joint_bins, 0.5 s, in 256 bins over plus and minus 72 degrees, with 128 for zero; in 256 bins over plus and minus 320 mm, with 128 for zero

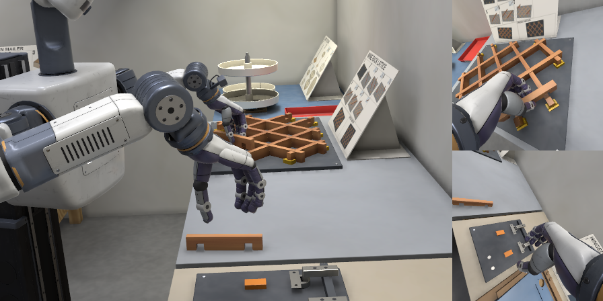R joints 100 70 -81 108 -71 70 164, 501 -261 224, 0 0 -100, 57 82 0, 50, tips 15 14 125, 21 79 126, 4 79 125, -12 80 122, -27 82 109. L joints 111 139 -100 128 66 -72 50, 244 577 83, 14 -21 -97, -56 -82 10, 10, tips 17 -35 125, 23 -61 125, 4 -60 123, -13 -68 122, -28 -71 110. Torso joints 651. Base. Camera 806 -1104 598, -32 90 -30, 95 31 -6

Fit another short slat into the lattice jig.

128 128 128 128 128 128 128 134 128 128 128 128 128 128 128 128 128 128 128 128 128 128 128 128 128 127 128 127 128 129 0 128 128 128 128 128 128 128 128 128 128 128 128 128 128 128 128 128 128 128
